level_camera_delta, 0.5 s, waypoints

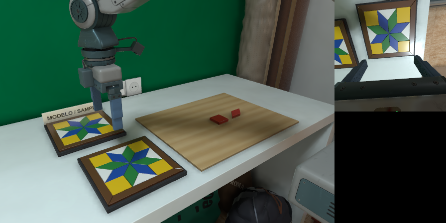R -142 237 498, 0 100 1, 57 0 -82, 110. Base. Camera 418, 0 42 91, 100 0 0

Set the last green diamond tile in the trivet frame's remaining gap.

R496496497500499500500 B499500500
